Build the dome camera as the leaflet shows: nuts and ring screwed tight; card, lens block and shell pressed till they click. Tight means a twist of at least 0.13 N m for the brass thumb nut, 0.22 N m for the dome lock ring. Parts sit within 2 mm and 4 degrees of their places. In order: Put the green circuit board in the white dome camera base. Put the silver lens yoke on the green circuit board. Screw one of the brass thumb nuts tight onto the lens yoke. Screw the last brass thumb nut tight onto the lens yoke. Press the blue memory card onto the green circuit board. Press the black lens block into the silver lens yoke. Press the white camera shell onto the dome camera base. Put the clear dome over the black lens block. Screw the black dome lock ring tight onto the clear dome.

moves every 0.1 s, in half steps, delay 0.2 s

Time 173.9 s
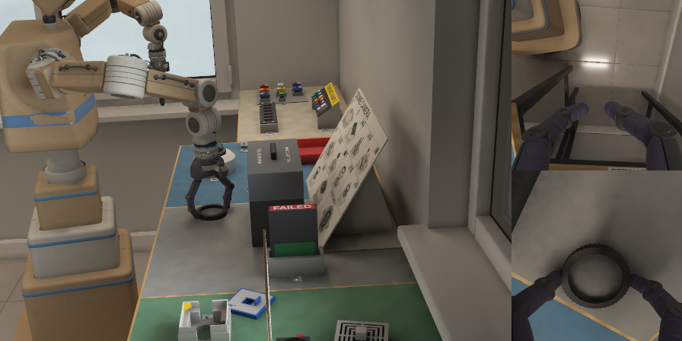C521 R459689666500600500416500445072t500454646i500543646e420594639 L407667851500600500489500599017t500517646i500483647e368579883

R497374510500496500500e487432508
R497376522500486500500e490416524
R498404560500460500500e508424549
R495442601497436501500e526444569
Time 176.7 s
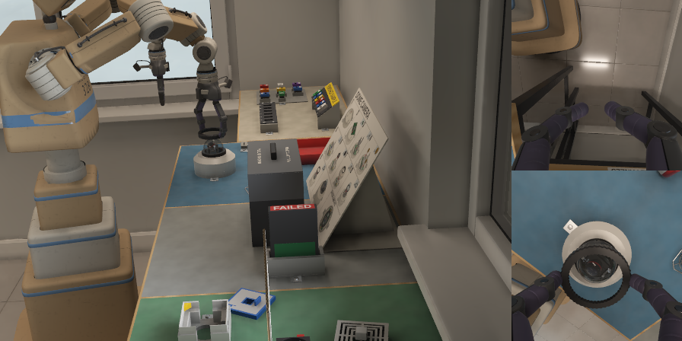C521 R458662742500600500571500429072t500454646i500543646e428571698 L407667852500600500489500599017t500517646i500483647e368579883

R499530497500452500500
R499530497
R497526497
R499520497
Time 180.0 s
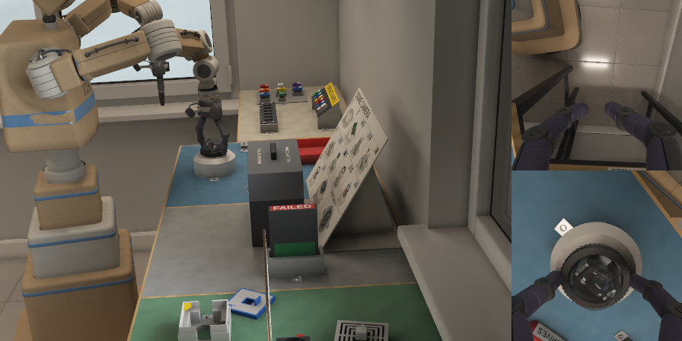C521 R457675743500600499438501579072t500454646i500543646e433586698 L407667852500600500489500599017t500517646i500483647e368579883

R499500497500612500500
R499500496500614500500e501506504
R499500496500616500500e499498502
R499500496500614500500
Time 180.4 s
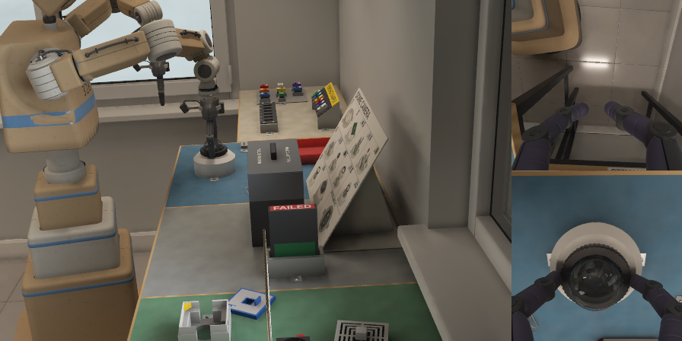C521 R458675743500600499513501599072t500454646i500543646e433586699 L407667852500600500489500599017t500517646i500483647e368579883

R499500496500614500500e501508503
R499500496500608500500e501506504
R497500495500568500500
R497500497500526500500
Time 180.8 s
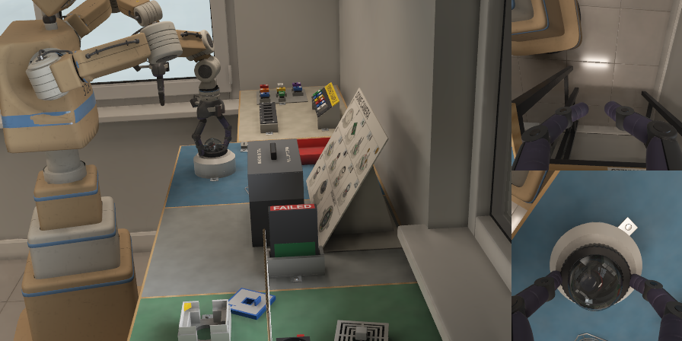C521 R458675743499600500582501558072t500454646i500543646e433587698 L407667852500600500489500599017t500517646i500483647e368579883

hold
hold
R499498497500500500500
hold
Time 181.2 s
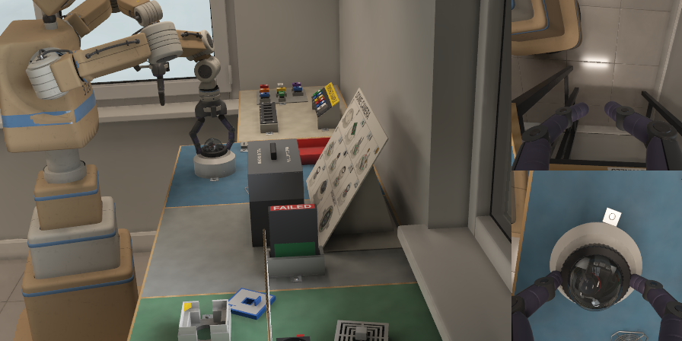C521 R458675743500600500595500530072t500454646i500543646e433587698 L407667852500600500489500599017t500517646i500483647e368579883

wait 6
Rt500521498i500470494
R497498497500498500500t500510500i500485499
R497500497500496500500t500499500i500500501
R497500497500494500500t500498500i500502500
R497502497500488500500t500496500i500504500
R496502499500454500500t500495500i500507500
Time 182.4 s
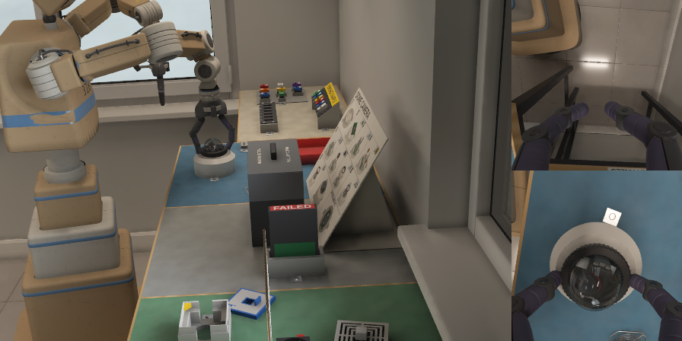C521 R458675743500600500595500531074t500453646i500544647e433587698 L407667852500600500489500599017t500517646i500483647e368579883

R496500499500416500500t500495500
R496496499500396500500t500499500i500504500
R497496497500394500500i500501500e492478512
R497498497500392500500
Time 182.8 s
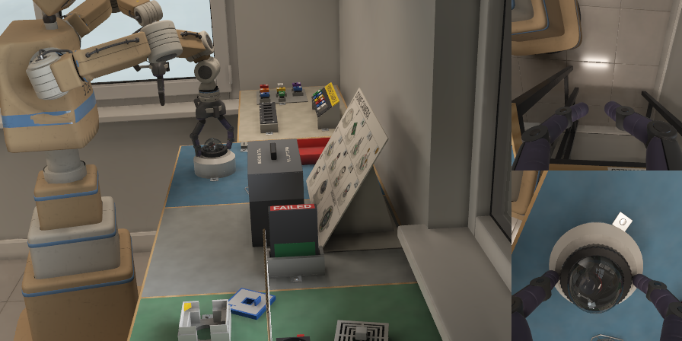C521 R458675743500600499580501560085t500448646i500550647e433586699 L407667852500600500489500599017t500517646i500483647e368579883

R499498497500394500500
R499498497500392500500
R499498497500392500500
R497498497500392500500
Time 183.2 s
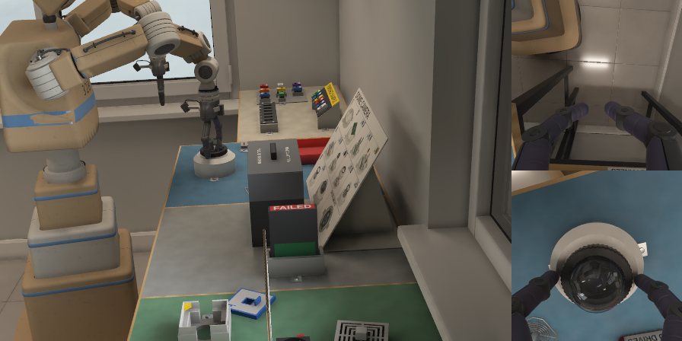C521 R458675743500600499517501599086t500448646i500551647e431581700 L407667852500600500489500599017t500517646i500483647e368579883

R497496497500392500500e498498506
R497496497500392500500e501506503
R499498497500394500500e501506503
R499498497500392500500e501504504
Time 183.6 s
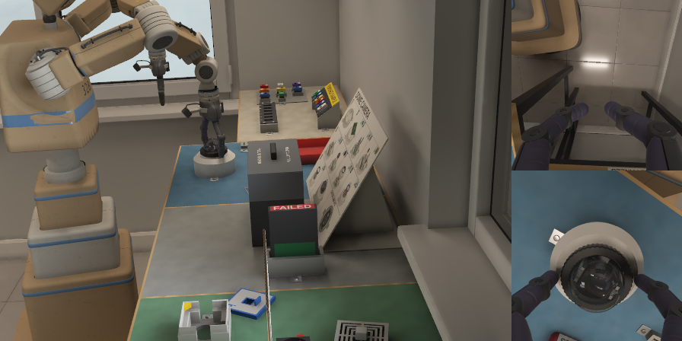C521 R458675743501600499444501583086t500449646i500551647e430579701 L407667852500600500489500599017t500517646i500483647e368579883

R499498497500394500500e501504503
R497498497500392500500
R497498497500394500500e499502502
R498496499500392500500e502508501
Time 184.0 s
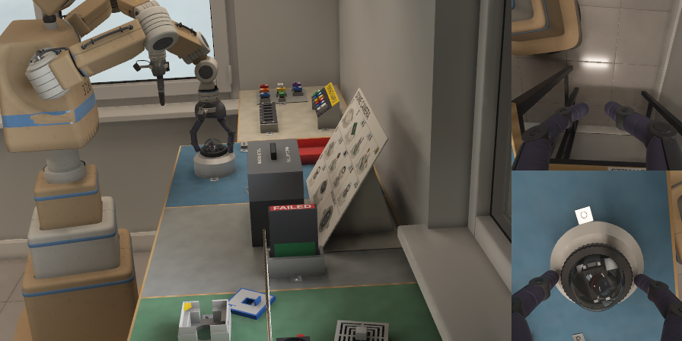C521 R458675743500600500402501520086t500449646i500551647e430579701 L407667852500600500489500599017t500517646i500483647e368579883

R499498497500392500500
R499498497500392500500e501504503
R497498497500390500500e502506501
R499498497500394500500
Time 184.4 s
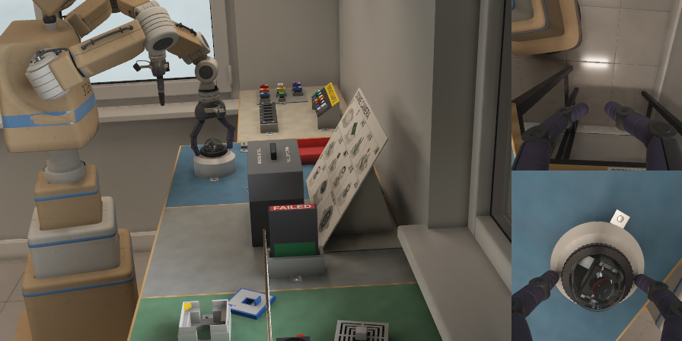C521 R458675743500600500415500447086t500449646i500551647e430579701 L407667852500600500489500599017t500517646i500483647e368579883

R499498497500400500500e501504504
R498496499500436500500
R497498497
R497498497500496500500
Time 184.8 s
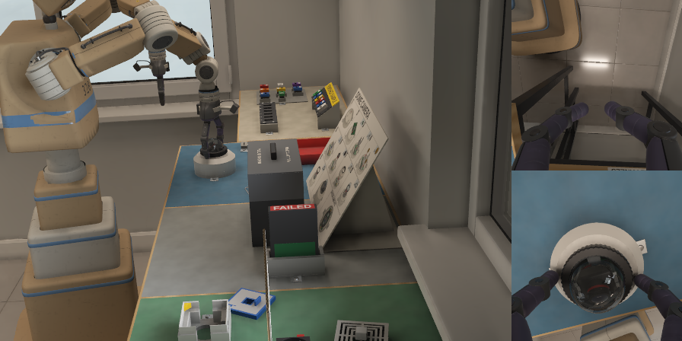C521 R458675743500600500475500403086t500449646i500551647e430579701 L407667852500600500489500599017t500517646i500483647e368579883

hold
hold
Rt500505500i500495500
R499496497501502498500
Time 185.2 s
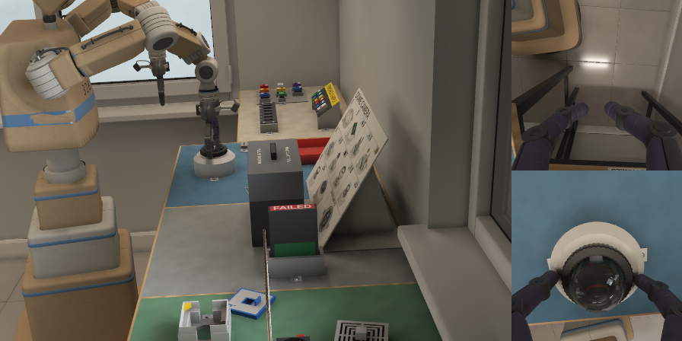C521 R458675743500600500486500401086t500449646i500551647e430579701 L407667852500600500489500599017t500517646i500483647e368579883

R499496497501504498500
R499498497500512500500t500502500i500495500
R499498497500546500500i500499500
R499498497500584500500t500497500
R499498497502604501500t500505500i500488499
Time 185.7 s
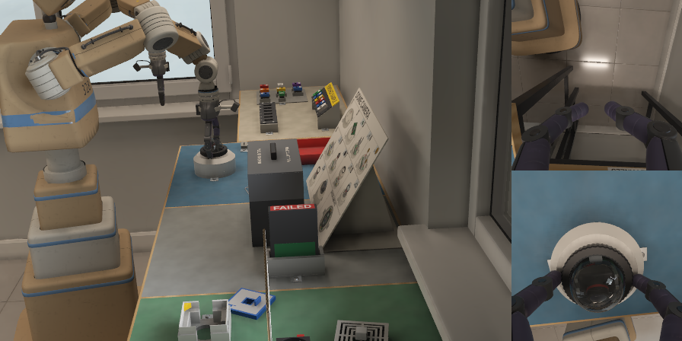C521 R458675743500600500482500402078t500453646i500547647e430579700 L407667852500600500489500599017t500517646i500483647e368579883

R496498499500608500500t500514499i500475497
R496498499500610500500t500521498i500467495
R498498499500608500500t500519498i500469495
R498498499500610500500t500522497i500467494e503516503
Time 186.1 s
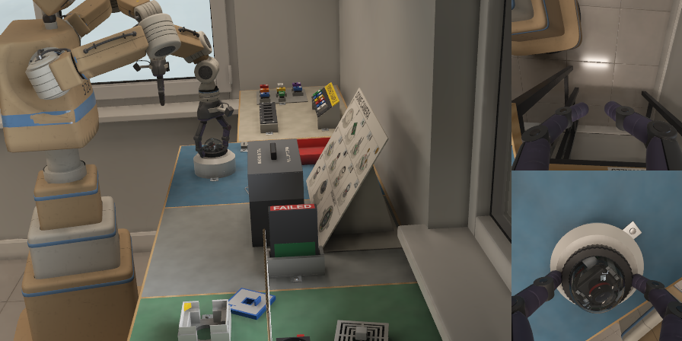C521 R458675742500600500425500434074t500454646i500545646e432583699 L407667852500600500489500599017t500517646i500483647e368579883

R498498499500608500500
R500496500500610500500e499500504
R500498500500608500500
R500496500500610500500e498496506
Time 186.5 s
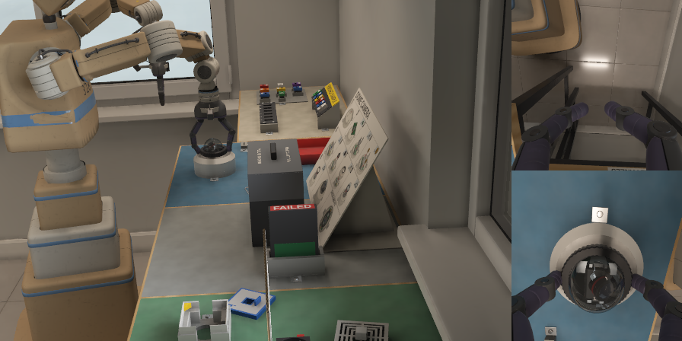C521 R458675743500600500400500506073t500455646i500544646e433587698 L407667852500600500489500599017t500517646i500483647e368579883

R500498500500610500500e499496504
R498496499501612498500
R501498498501610498500e499500502
R501498498500610500500
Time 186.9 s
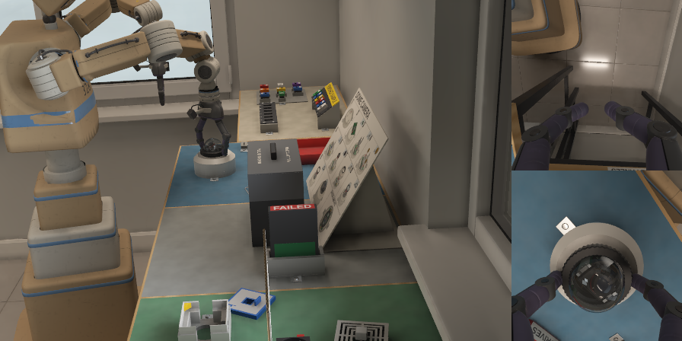C521 R458675743500600499433500574073t500455646i500544647e433586699 L407667852500600500489500599017t500517646i500483647e368579883

R501496498500610500500e499498502
R499498497502608501500e499498502
R499496497501608498500
R499496497500610500500e500500500
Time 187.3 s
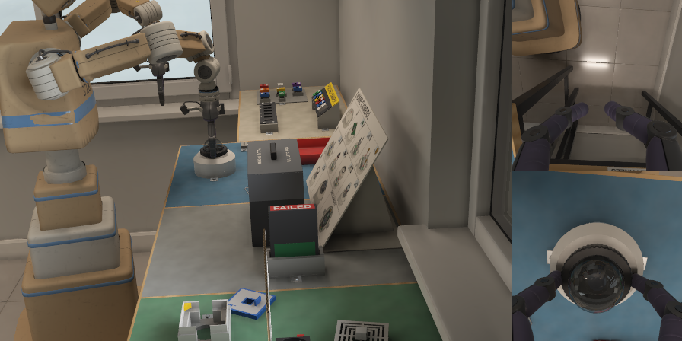C521 R458675743500600499506501600073t500455646i500544647e433587699 L407667852500600500489500599017t500517646i500483647e368579883

R499498497500610500500
R499496497500610500500e502506501
R499496496501600498500e501502498
R499498497501564498500
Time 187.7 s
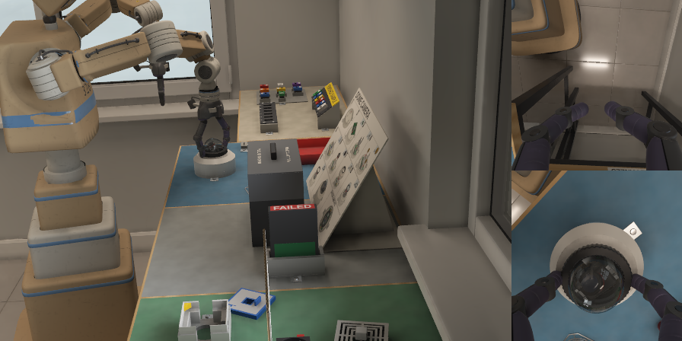C521 R458675743499600499574501567073t500455646i500544647e433587698 L407667852500600500489500599017t500517646i500483647e368579883

R499498497500528500500
R499496497
hold
Rt500516498i500475496
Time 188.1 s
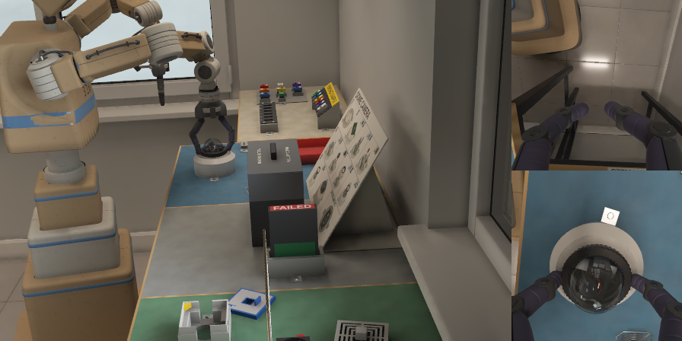C521 R458675743499600500597501525073t500455646i500544647e433588698 L407667852500600500489500599017t500517646i500483647e368579883

R497498497501498498500t500505500i500491500
Rt500499500i500501500
R497496497501496498500t500497500i500503500
R499494497500486500500t500495500i500505500
R499496497500450500500t500495500i500505500
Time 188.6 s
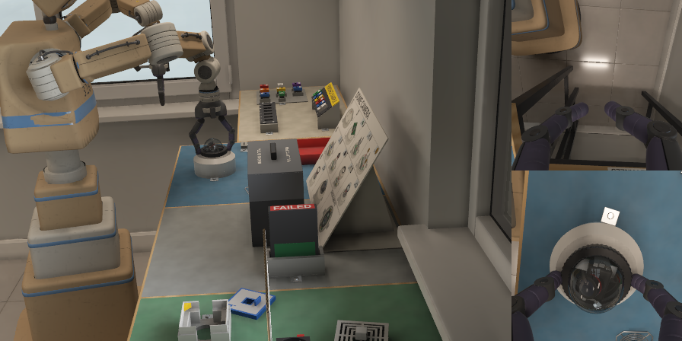C521 R458675743500600500597500525075t500454646i500545647e433587698 L407667852500600500489500599017t500517646i500483647e368579883

R499498497500410500500t500497500
R497498497500388500500i500502500e493476508
R497498497502386501500
R497498497502384501500
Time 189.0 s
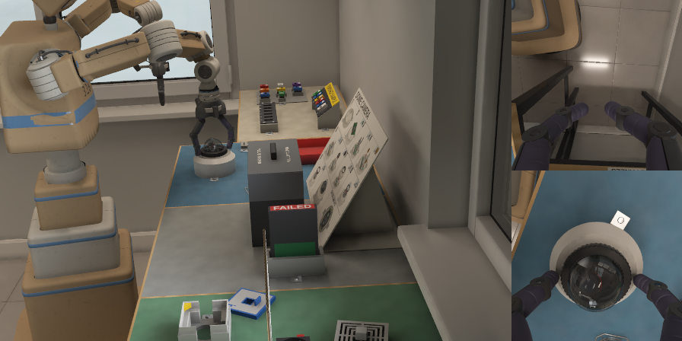C521 R458675743500600500583500556085t500448646i500550647e433586698 L407667852500600500489500599017t500517646i500483647e368579883

R499498497500386500500
R498496499500382500500
R496498499500386500500
R497498497500384500500e498498506
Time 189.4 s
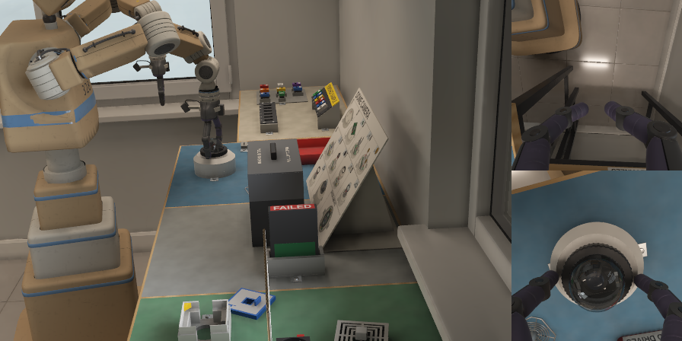C521 R458675742500600500515500599086t500449646i500551647e431581700 L407667852500600500489500599017t500517646i500483647e368579883

R499496497500384500500
R499498497500384500500e499500504
R499498497500386500500e501506504
R497498497500384500500e503508499
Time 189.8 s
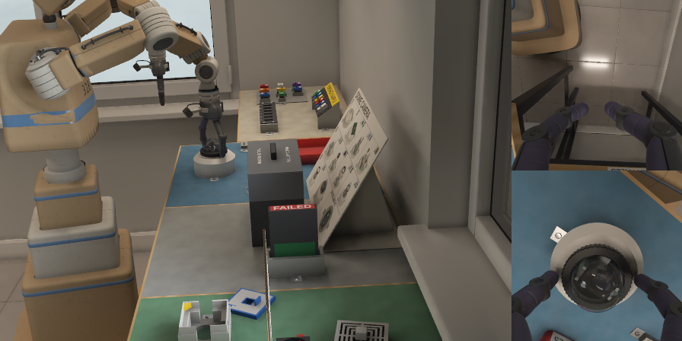C521 R458675743500600499437500578086t500449646i500551647e430579701 L407667852500600500489500599017t500517646i500483647e368579883

R499498497500384500500
R499498497500384500500e499500502
R497496497500384500500e503506499
R496498499500386500500
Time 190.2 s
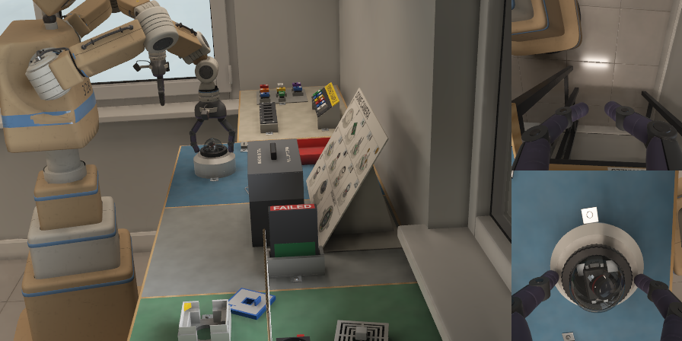C521 R458675743500600499400500507086t500449646i500551647e430579701 L407667852500600500489500599017t500517646i500483647e368579883

R499498497500386500500e499500504
R499496497500386500500e501506503
R499498497500392500500
R497498497500430500500e501504503
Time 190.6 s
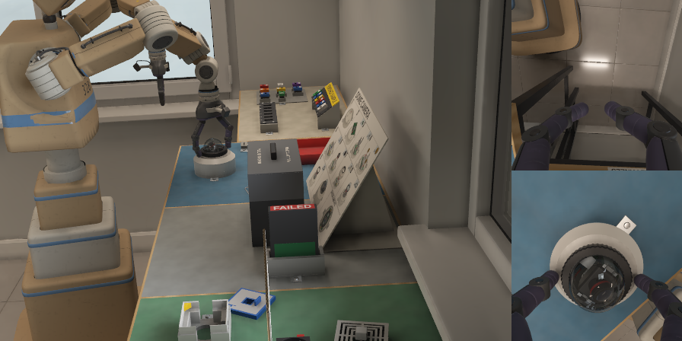C521 R458675743500600499427500432086t500449646i500551647e430578701 L407667852500600500489500599017t500517646i500483647e368579883

hold
hold
R499498497500500500500
hold
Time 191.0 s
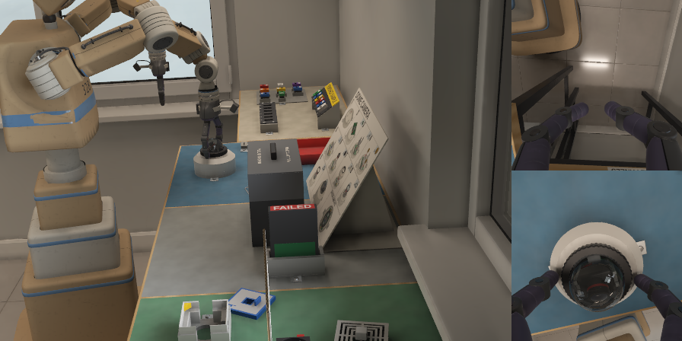C521 R458675743500600500470500404086t500449646i500551647e430579701 L407667852500600500489500599017t500517646i500483647e368579883

hold
R499498497500502500500t500506500i500496500
hold
R499498497500504500500i500496500
R497496497500512500500t500498500i500495500
R497496497500546500500t500497500
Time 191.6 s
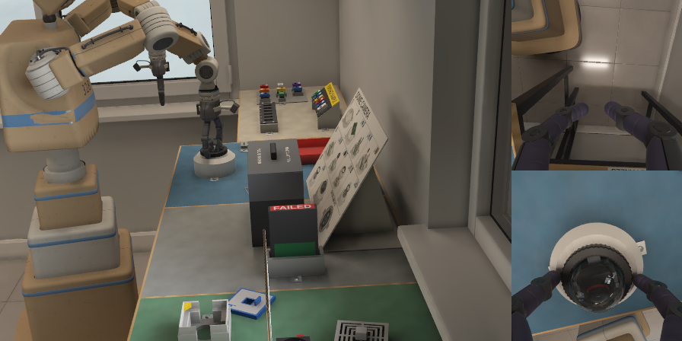C521 R458675743500600499470499405079t500452646i500549647e430579701 L407667852500600500489500599017t500517646i500483647e368579883

R499498497501584498500i500495500
R499498497501604498500t500504500i500494500
R498498499500610500500t500513499i500482498
R497498501502610501500t500521498i500471495
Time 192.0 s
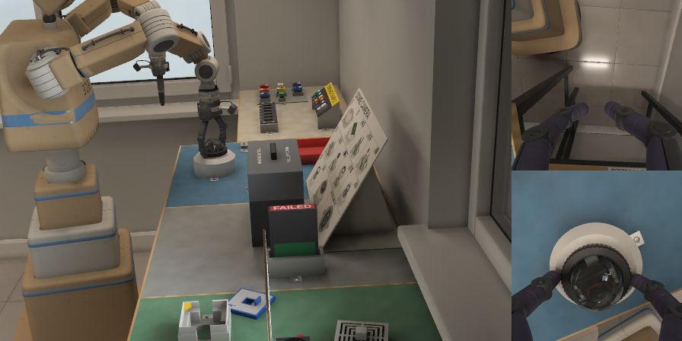C521 R458675742500600499442500418079t500450646i500546647e431581700 L407667852500600500489500599017t500517646i500483647e368579883

R498498499500610500500t500520498i500469494
R498498499500610500500t500522497i500466493e503516503
R498500499500608500500e501508504
R498498499501608498500i500466493e499500504
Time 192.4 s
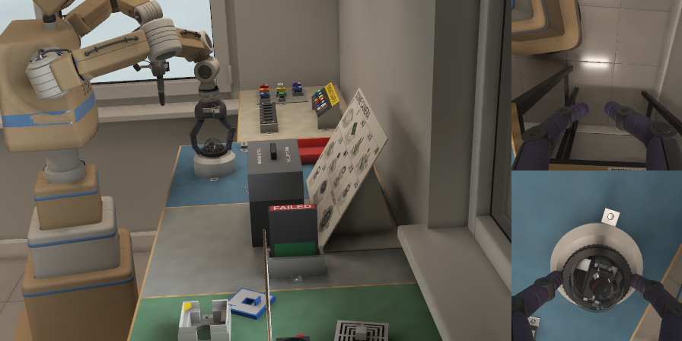C521 R458675742500600500401500483073t500455646i500544646e433586698 L407667852500600500489500599017t500517646i500483647e368579883

R498498499501608498500e499500502
R498498499500610500500e499500502
R498498499500606500500
R500498500500582500500e499504508
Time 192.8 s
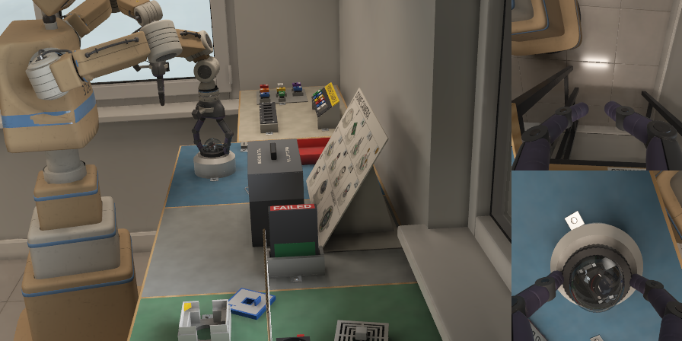C521 R458675742500600500418500557072t500455646i500544646e433586698 L407667852500600500489500599017t500517646i500483647e368579883

R500498500500560500500
R500498500501546498500
R501500498501544498500e500502500
R501498498501544498500
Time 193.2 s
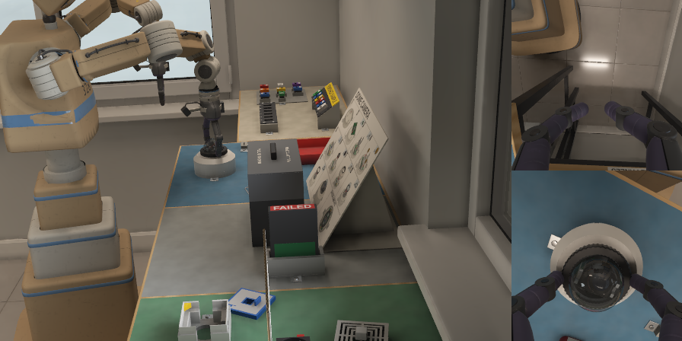C521 R457675743499600500466500594072t500455646i500544646e433586698 L407667852500600500489500599017t500517646i500483647e368579883

R501498498500542500500e498496506
R501498498500544500500
R501498498500544500500
R499500497500544500500e499498504
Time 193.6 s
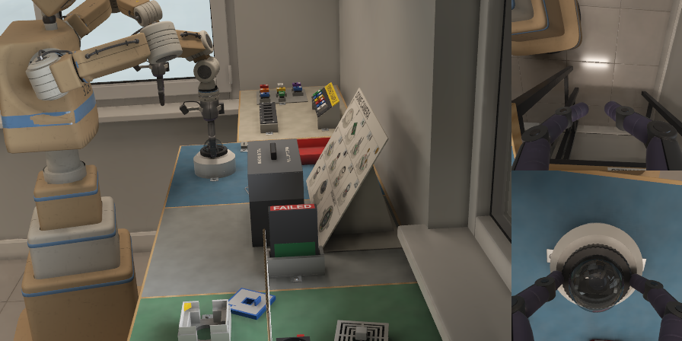C521 R457675743499600500496500600072t500455646i500544646e433587698 L407667852500600500489500599017t500517646i500483647e368579883

R499498497501542498500
R501498498501542498500
R501498498500542500500
R499498497500544500500e498496508
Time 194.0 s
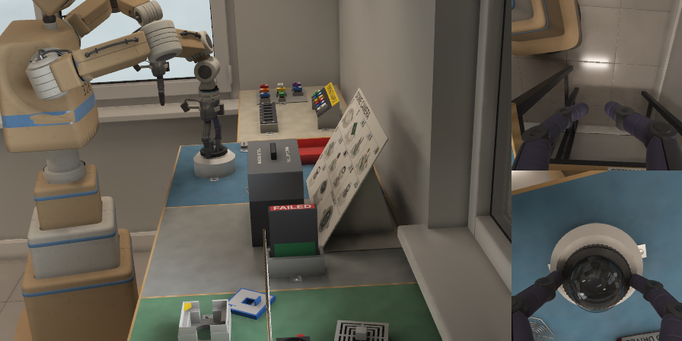C521 R457675743500600500528500596072t500455646i500544646e433586698 L407667852500600500489500599017t500517646i500483647e368579883

R499498497500546500500
R499498496500544500500
R499498496500544500500
R499498496500544500500e499504508
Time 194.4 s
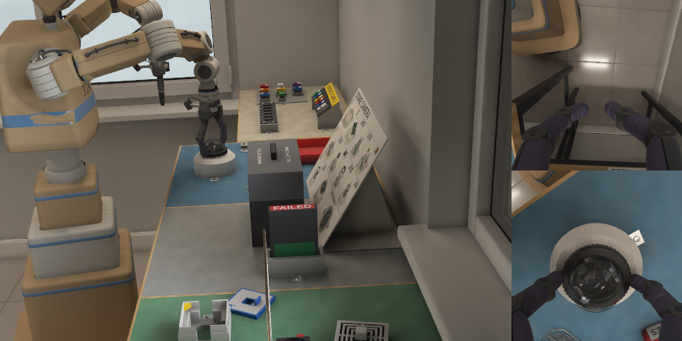C521 R458675743500600500556500583072t500455646i500544646e433586698 L407667852500600500489500599017t500517646i500483647e368579883

R499498497500542500500e498494508
R499498497500534500500
R499498497500496500500
hold
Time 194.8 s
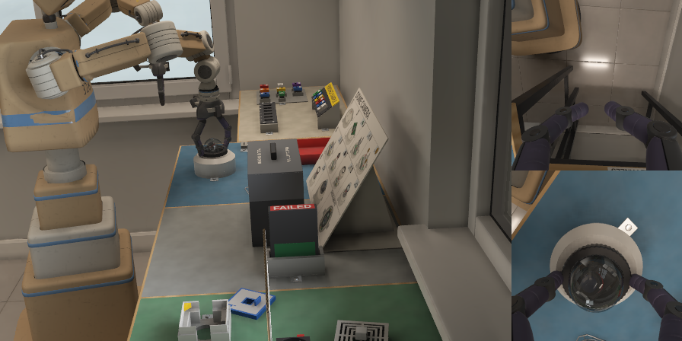C521 R458675743500600501578500563072t500455646i500544646e433586698 L407667852500600500489500599017t500517646i500483647e368579883

L499496497
R497498497
hold
Rt500518498i500473496
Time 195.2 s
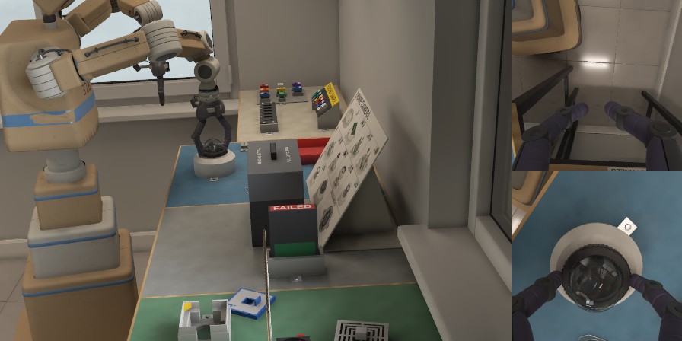C521 R458675743499600500577500564072t500455646i500544646e433586698 L407667852500600500489500599017t500517646i500483647e368579883

R499496497t500507500i500489500
Rt500499500i500501500
R499490497t500497500i500503500
R497482497t500495500i500505500
R496452499t500491500i500510500
R496420499t500493500i500508500e483444501
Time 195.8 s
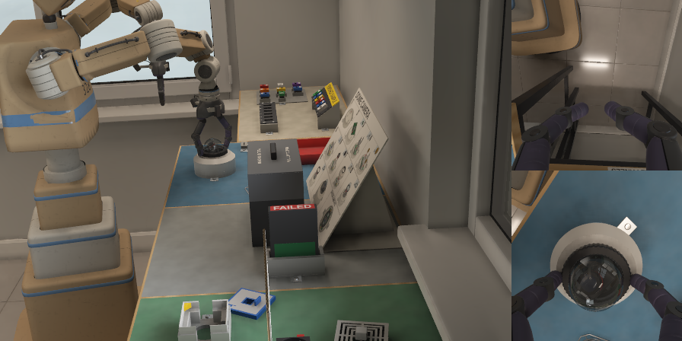C521 R458674743500600500577500564076t500453646i500546647e433585698 L407667852500600500489500599017t500517646i500483647e368579883

R497396497t500496500e470420507
R497388497e465420512
R499402497e465436516
R499426497e469452517
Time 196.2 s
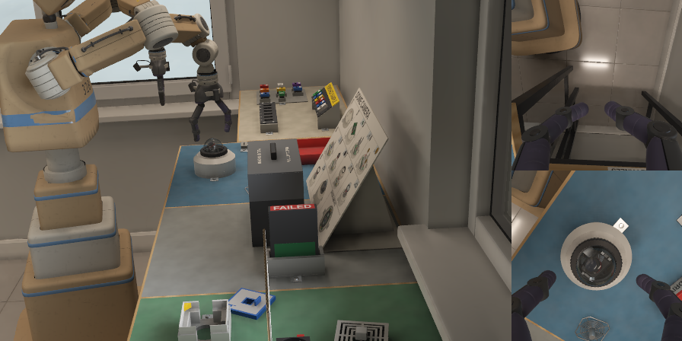C521 R458660743500600501577500564092t500445646i500554647e430575697 L407667852500600500489500599017t500517646i500483647e368579883

R499458497498500499500
hold
R497496497
hold
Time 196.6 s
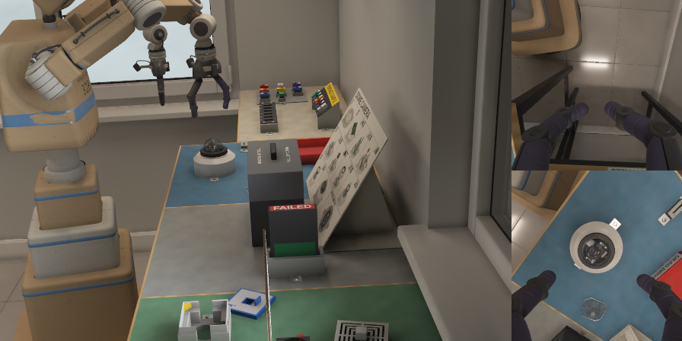C521 R458645743500600500577500564092t500445646i500554647e423564699 L407667852500600500489500599017t500517646i500483647e368579883

hold
hold
hold
hold
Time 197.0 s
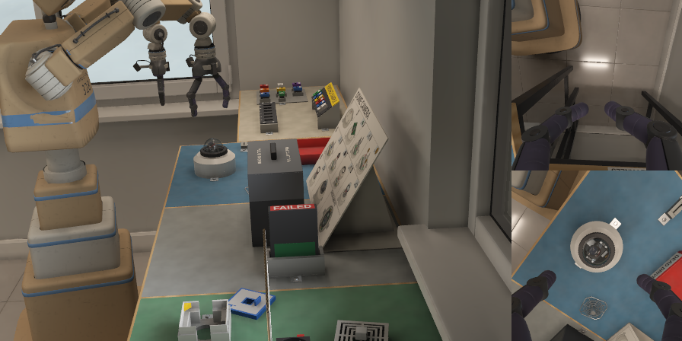C521 R458644743500600500577500564092t500445646i500554647e423563700 L407667852500600500489500599017t500517646i500483647e368579883

hold
hold
hold
hold
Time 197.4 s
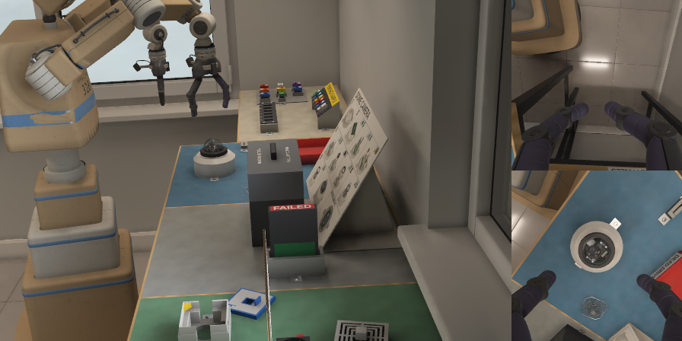C521 R458644743500600500577500564092t500445646i500554647e423563700 L407667852500600500489500599017t500517646i500483647e368579883

hold
hold
hold
hold
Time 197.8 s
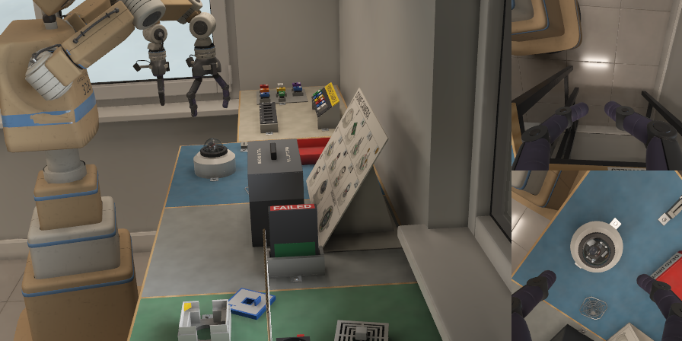C521 R458644743500600500577500564092t500445646i500554647e423563700 L407667852500600500489500599017t500517646i500483647e368579883

done
